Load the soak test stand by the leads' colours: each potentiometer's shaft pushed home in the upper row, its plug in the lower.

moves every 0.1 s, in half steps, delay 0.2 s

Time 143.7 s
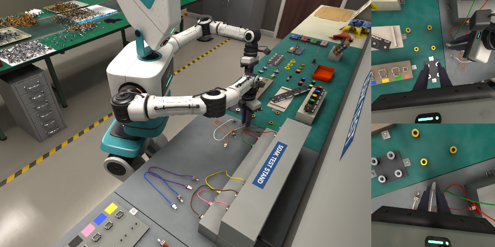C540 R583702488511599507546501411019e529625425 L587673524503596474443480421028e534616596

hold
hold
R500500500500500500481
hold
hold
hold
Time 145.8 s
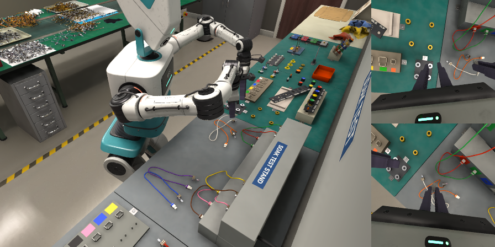C540 R560679478517598512491513401011e519606399 L579681513512598484472487405028e537613590

R468482452506534498500 L470528460508464502500
R468484452506534496500 L470528460508464502500
R466490450506534496500 L470528460508466502500
R466494452506532498500 L470526460506466504500
R470498458504528498500 L476524464506468504500
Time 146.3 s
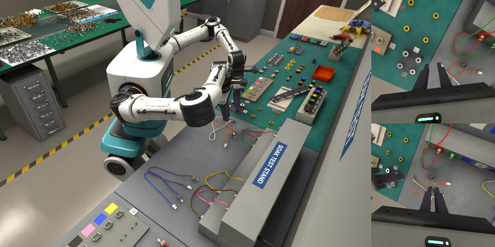C540 R551673464524596511460520411011e509602384 L571688502515599497506496400028e545610574

R476500466504524498500e472492476 L480520470504474502500
R486502482502514498500 L488512482502486502500
R496500494
L500500500
hold
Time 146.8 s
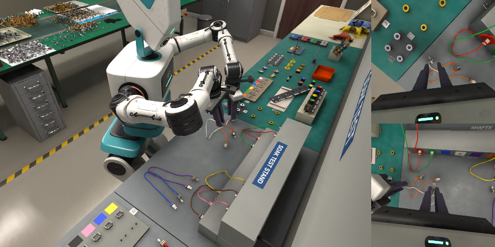C540 R544673455529595509443525422011e503600378 L565693494512599504528501404028e548611564

hold
hold
R490500486 L498500502500488498505
R478500470 L496500502502476496500e498484490
R470500458 L496498500504472494500
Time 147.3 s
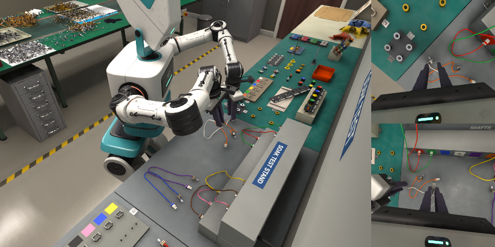C540 R544673454528595509443524421011e502601377 L565693494512599504531500405028e548610564

R466500454 L496498502502472494500
R472500462 L498500504502472496500
R480500474 L498500502502474496500
R490500486 L498500500502484496500
hold
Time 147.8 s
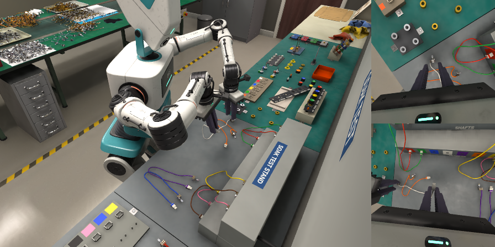C540 R536673444529595509443525421011e491604367 L564693495515598510555500417033e548608560

R500500500
hold
hold
L502514502500498500500
L506526504
L506530504502498500500
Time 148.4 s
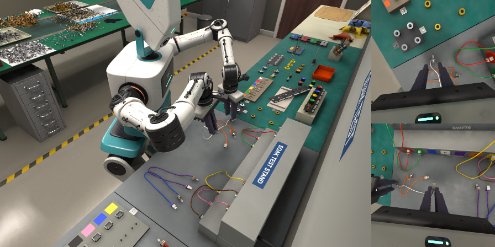C540 R535673443528595509443524421011e491604367 L564693495516598511557500418033e548608560

L504526504
L504522502500500498500
L504520504
L502518504500498498500
L502512502
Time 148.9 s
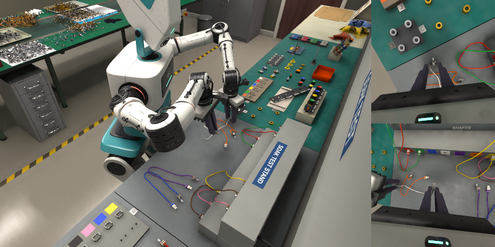C540 R536673443528595509443524421011e491604367 L566701496516598512558500419033e549612559

L500506500
hold
hold
L500500500502500500496
hold
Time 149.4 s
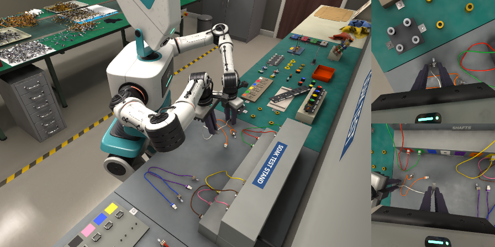C540 R536673443528595509443524421011e491604367 L566703496517598512559500419033e550613559

L500500500500500500500
hold
L500498500500500500496
hold
L500500498500500500496
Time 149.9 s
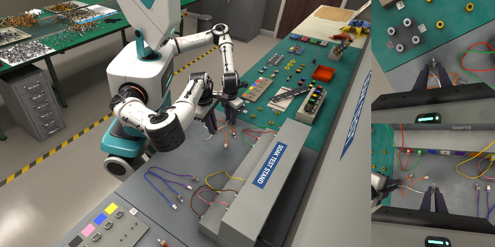C540 R536673443528595509443524421011e491604367 L566703496517598513559500419025e550613558

hold
L500500500500500500496
hold
L500498502
L498482502
L496466502500500500496
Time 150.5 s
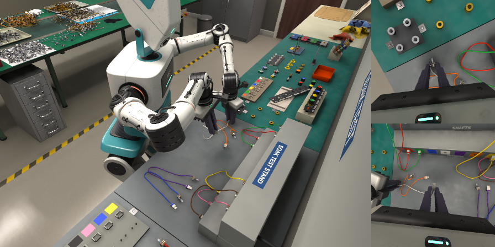C540 R536673443528595509443524421011e491604367 L566703496517598513559501419021e550612558

L496464504
L496470504e494482506
L498482502e496486500
Le498494500
hold
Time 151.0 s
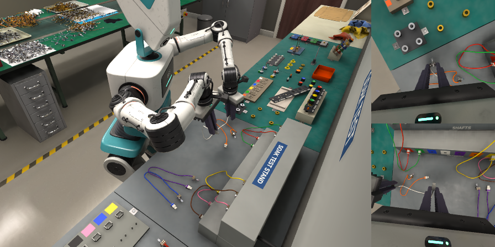C540 R536673443528595509443524421011e491604367 L565695497517598513559500419020e548608560

hold
R516486506500490500500 L498480490498508500490
R532472512500480500500 L496460480494516498500
R542464518500474500500 L496442472492520498500
R548458522500470500500e520488518 L498430466490526498500
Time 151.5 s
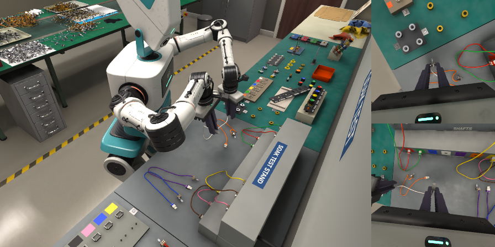C540 R538671444528595511448524418011e492604368 L565692495518598511556499417020e547606561

R548460520500470500500e520488520 L506422462488528498500
R542464518500474498500 L518420464488530498500
R526478510500484498500 L536426470490530500500
L550432478490528500500
L552444482490524500500e496494506
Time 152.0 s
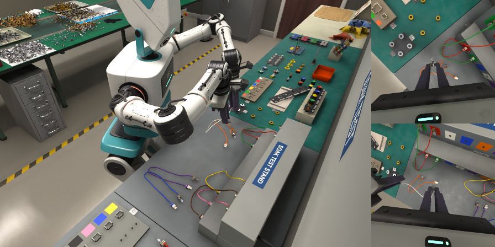C540 R550661449524596517470524408011e497601372 L567672486520598496532489406020e545601563

L544458486492520500500
L524478492496512500500
L508494498
L500500500
hold
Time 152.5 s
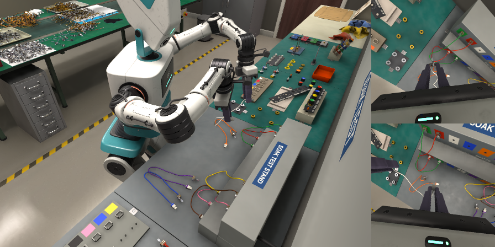C540 R550660449524595517471524407011e497602372 L577660482518597486515483403020e545601564

hold
hold
B500500499
B500500490
B500500474
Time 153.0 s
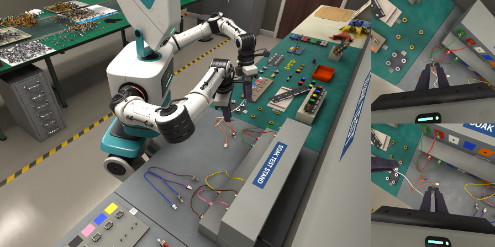C540 R550660449524595517471524408011e497602372 L577660482518597486515483403020e545600564

L500500496 B500500458
R498500498 B500500445
R498500498 B500500438
L500500500498502498500 B500500437
L500500500 B500500442
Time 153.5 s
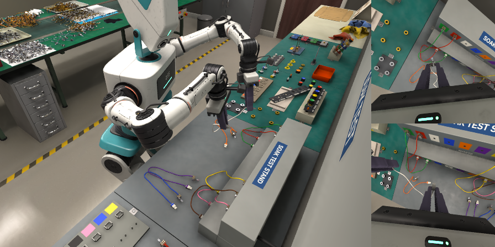C540 R542661433527595513456524414011e476602366 L574660461515597483499483401020e556600547

L500500500500500500500 B500500453
B500500468
L500500502 B500500485
R502500502 L502500504
hold
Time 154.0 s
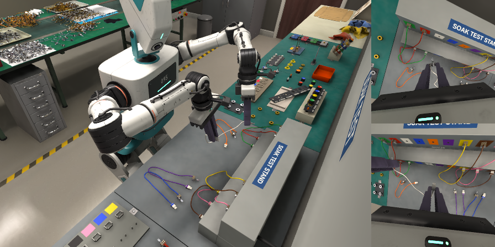C540 R532661419529595509443525422011e457602363 L568660442513597481483483403020e564601530

hold
hold
R514506494 L510514494506514498500
R530512486 L522528488510530496500
R538516482 L528534486512534494500
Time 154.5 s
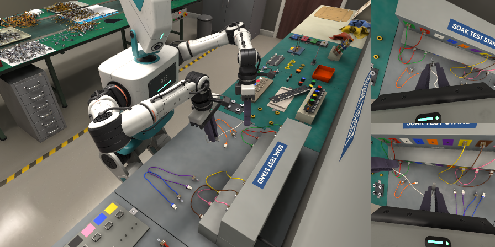C540 R533661419529595509443524422011e458602364 L569661442513597482479485404020e564601529

R540516480 L526532488512534492500
R534512484 L524530488510534490500
R524510488 L528532484510532490500
R514504494 L536534478508526492500
L542532472504516494500
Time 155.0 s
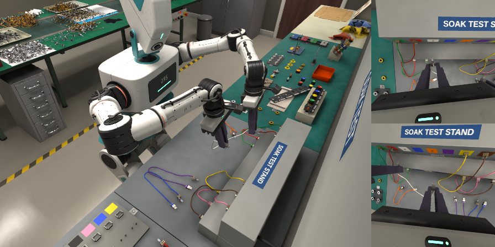C540 R543665415528596509443524422011e463605365 L577670438515598488448498415020e564606521

R500500500500498500500 L542522472500508498500e496512468
L534510476
L520502484
L506500494500500498500
hold
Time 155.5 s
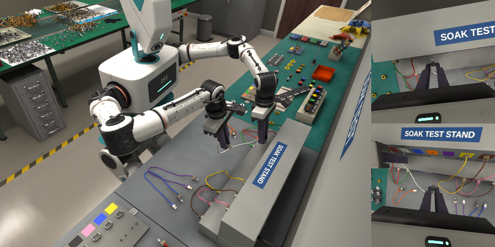C540 R543665415528595509444524421011e463605365 L586676432515598489441500419020e563610513

hold
hold
L504500498502500504500
L508500496504500506500
L508500494
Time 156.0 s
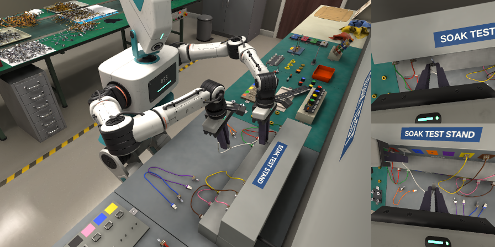C540 R543665415528596509444524421011e463605365 L587675431515598489441500419020e563610513

L506500492
L510500492500500500500
L514500492
L518502490
L522500488496500496500
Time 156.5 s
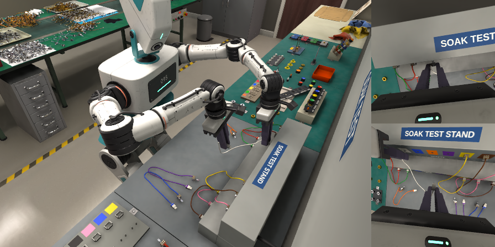C540 R543665415528595509444524421011e463605365 L589675430513599491441500420019e562611508

L526498486494500492500
L532498482494498490500
L528496484494498492500
L526496486
hold
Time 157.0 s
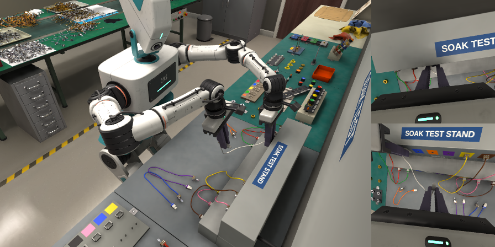C540 R543664415528595509444524421011e463605365 L591675428514599490440501420019e561612506

L526496486
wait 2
L512498494496498496500
L502500500500498500514
L500500502
hold
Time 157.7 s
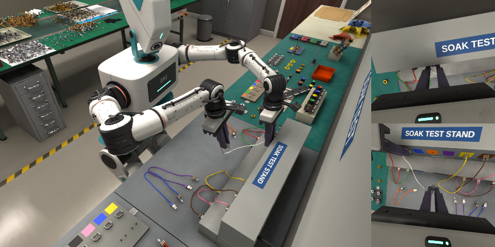C540 R543665415528595509444524421011e463605365 L591675428513599491440500420019e562612506

hold
L498496500
L494476502
R502502502 L490454510e496472512
R514512508494500504500 L480446538498500502500e506464546
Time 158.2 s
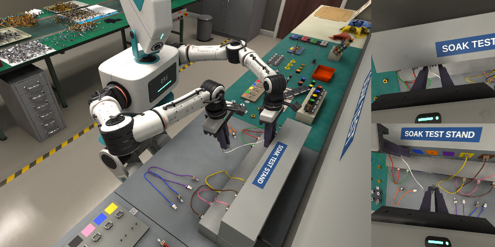C540 R543665415528596509444524421011e463605365 L591675428513599491441500420033e562611507

R530528516488500510500 L474452564494500504500
R546542526484500516500 L470468584492500506500
R554552530482500518500e592498570 L468482594490500508500
R552562528482500514500e586508572 L468488592490498508500
R544572524486500510500e570522562 L470488584492498506500
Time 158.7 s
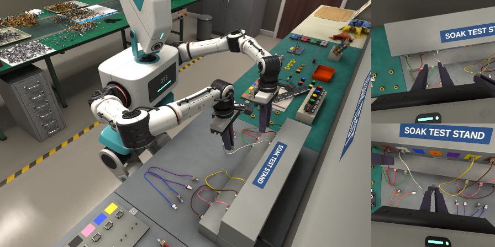C540 R551672419519598500442511419011e481605376 L584663444511598486441495420033e565605531

R526576512492500506500 L476490564494500506500
R510572502 L484494544
R504558498 L490498524
R504540496 L496500508500500502500
R504520498
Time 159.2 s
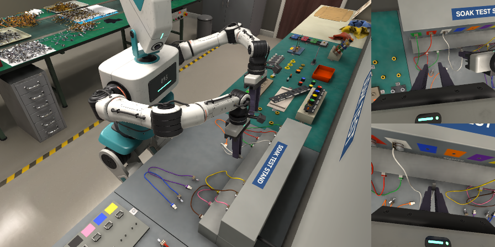C540 R559692423511599492441500419011e492612385 L578660462507598479442487420033e565607550

hold
hold
R500500498
hold
hold
hold
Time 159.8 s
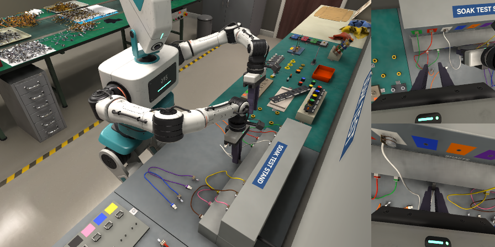C540 R560695422512599492442500419011e492614384 L578660462506598479442487420033e565607550

R502500500502500502500
R504498498504502504500
R504498496
R506500494500500502500
R512498490
R518498484498500496500
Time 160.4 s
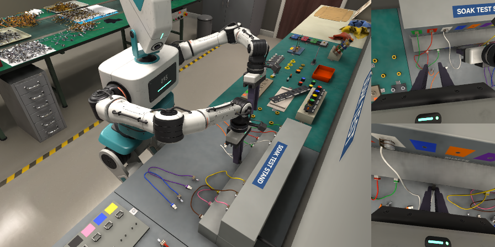C540 R560695422509599494441500419011e493615385 L578660462506598479442487420033e565607550

R530496472494500490500
R540494458490500486500
R536494462490502486500
R536494462
hold
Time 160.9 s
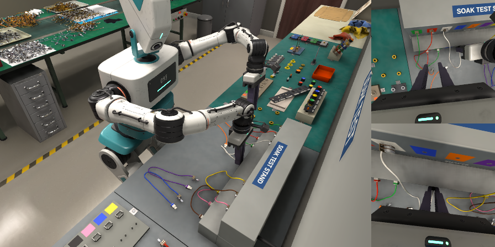C540 R562695421510599493442500418011e493616385 L577660462507598479442487420033e565607550

hold
R516498482494502494500e496488500
R500502498498502500513e496490500
R496502502500502500500
R496502502
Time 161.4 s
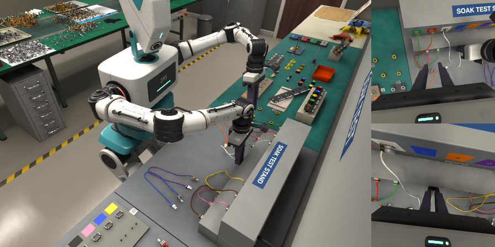C540 R562695421509599494442500419011e493615385 L578660462507598479442487420033e565607550

hold
hold
hold
R500496500 L500502504
R498476502 L504508520
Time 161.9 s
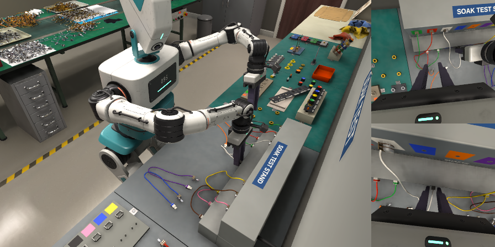C540 R561696421509599494441500419024e493615385 L578660462506598479442487420033e565607550

R494454506 L510516540498500500500
R490444520500504500500 L514522560496500502500e488518562
R488446532500510500500 L518526574e482522572
R490468536498520500500 L520530582498500502500e478530576
R492494534498530498500 L520534584498500504500e474534574
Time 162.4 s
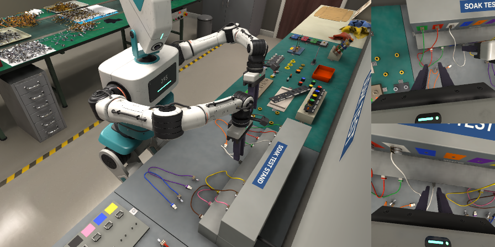C540 R560686424510599493439501421024e492609386 L580664472506597477442485420033e562612563

R494508532498534498500 L520534586498500504500e468532572
R494510532498536498500 L520532586498500502500e464532568
R496512532498536498500 L520528578498500502500e464528560
R496514530496534498500 L518524568498500502500e468522546
R494514530496534498500 L512520552e474516534
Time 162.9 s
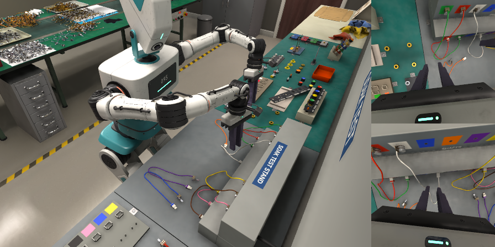C540 R558685433509599488418500442024e496607394 L586673496503597474442481421033e553621583

R494512530498536498500 L508514536
R494512530498536498500 L504506518500500500500
R494514530498534500500 L502502506
R496514530496534500500e516500540
R496512530496534500500
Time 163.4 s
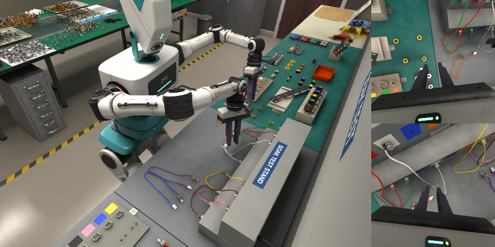C540 R556688442505598483404500473024e501607403 L589677506503596473442479421033e549623588

R496512532498534498500
R494514530498536500500
R494514530496536500500
R496512532496534500500
R496512530496532500500
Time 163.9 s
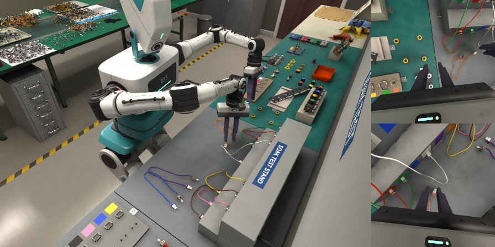C540 R555692450498598479400500507024e505609414 L589677506503596473442480421033e549623588

R496512524498530500500
R496508516500518500500e506516512
Re504516498
R500500500500500500500 L500500500
hold
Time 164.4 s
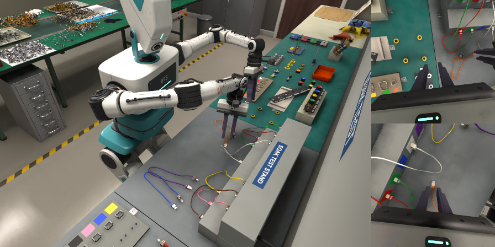C540 R554695457493597478405500531024e507613420 L589677506503596473442480421033e549623588

hold
hold
R502514494510500496500
R502528488518500494500
R500532488514500496500
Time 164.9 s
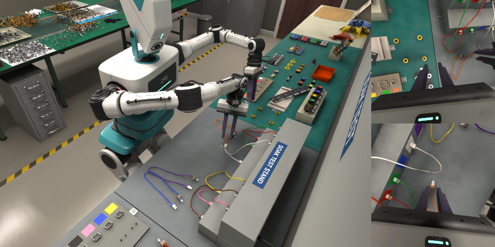C540 R554696456494598480405500531024e507614417 L589677507503596473442480421033e549623588

R500530494
R498524498
R498518498
R500510498
hold
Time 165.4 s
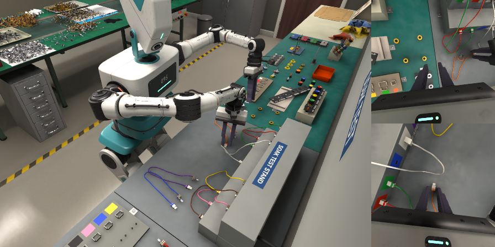C540 R554703454496599486405500531024e506618411 L589677506503596473442480421033e549623588

hold
R500500500500500500476
hold
hold
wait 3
R500496500
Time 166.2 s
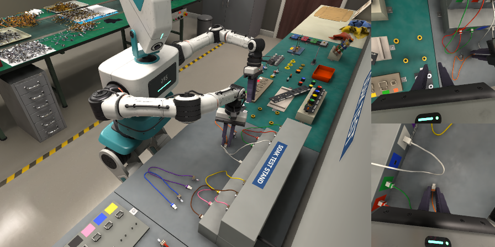C540 R554704454496599486405500531011e506618411 L589677506503596473442480421033e549623588

R496476500
R494456502500498498500
R492460500498488494500
R492476496496478490500
R496486494496470486500e486470480
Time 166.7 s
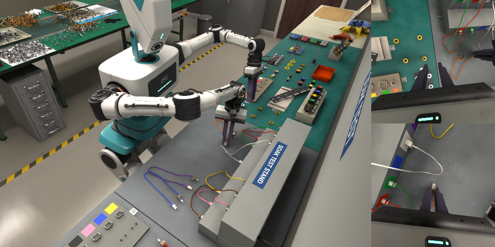C540 R553697454497599486404502529011e505614409 L589677506503596473442480421033e549623588

R498492496498468486500
R496494496498468486500
R496494496500468486500
R496494496500468484500
R496494496500468484500 L498502496502502500500
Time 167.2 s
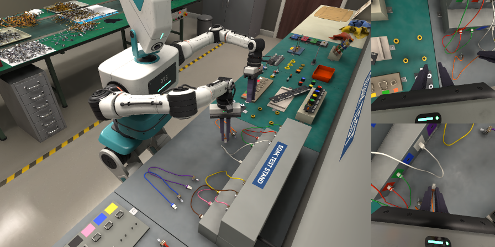C540 R552694453515598485401515500011e500608402 L589677506503596473442480421033e549623588

R496494494502468486500 L486508482504510500500
R498496494504468486500 L474516464508520500500
R496496494504468484500e472492458 L464522450512526500500
R496496494504468484500 L460526444514530500500
R496494496506468486500 L458528444512532498500
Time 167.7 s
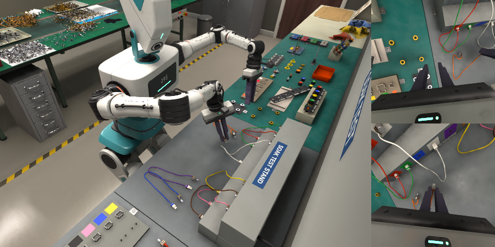C540 R551693452533594494409530470011e494605391 L585679501500597477434483427033e554622582

R496496496506468488500 L458528442512534496500
R496496494508468486500 L458526442512534496500e534486430
R496496494510468486500 L458526442512532496500
R496494494510468488500 L458526442512530496500
R496496494510468488500e456514456 L460526446510530496500
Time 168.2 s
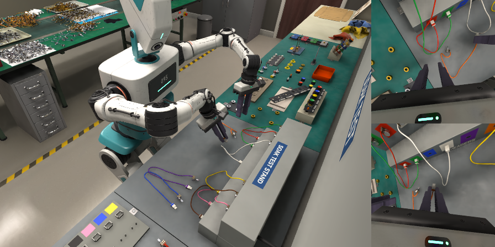C540 R550691450546588513428545447011e484609377 L573687485498600491414493449033e564619563

R496496494510468488500 L468520456508526496500
R496494496510470490500 L476516466506518496500
R498498498506482494500 L488508482502510498500
R500500500502494498500 L496502494
L500500500
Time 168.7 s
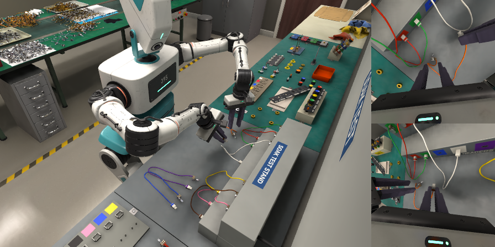C540 R548690449548581534451557434011e473613368 L564693473501600500404501470033e568619547

hold
hold
L500512500500502500500
L500526500
L500530500500502500500
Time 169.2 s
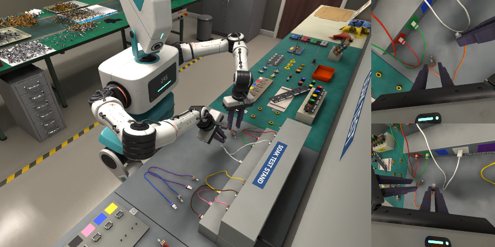C540 R548690449548581535452557434011e473613368 L564693472501600499404500471033e568619548

L500526500500504500500
L502522500
L502520500500502500500
L500516500500502500500e500498496
L500512500e500498496
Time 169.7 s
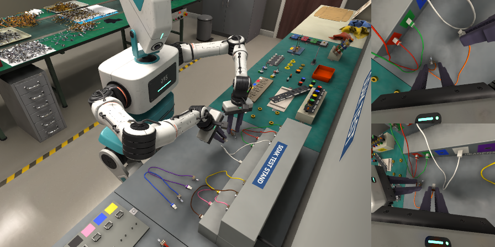C540 R548690449548581535452557434011e473613368 L564700472500600500404500474033e568623547

L502506500
hold
L500500500
L500500500500500500496
hold
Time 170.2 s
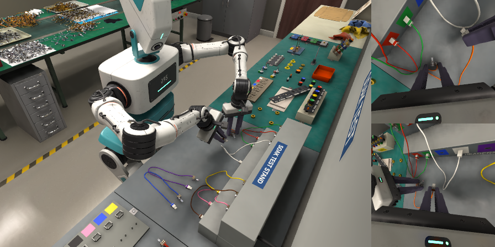C540 R548690449548581535452557434011e473613368 L564703472500600500403500474033e568622547

hold
hold
L500500500500500500496
hold
L500500500500500500496
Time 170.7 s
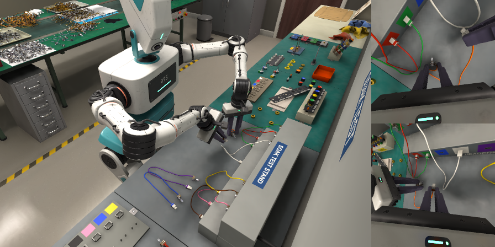C540 R548690449548581535452557434011e473613368 L564703472500600500403500474025e568622547

hold
L500500500500500500496
hold
L500500500500500500496
hold
L500498500500500500496
L498482502
L496466502
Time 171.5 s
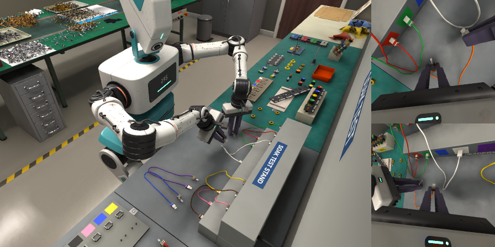C540 R548690449548581535452557434011e473613368 L564703472500600500403500474020e568622547

L494464502
L494470504
L498482502
hold
hold
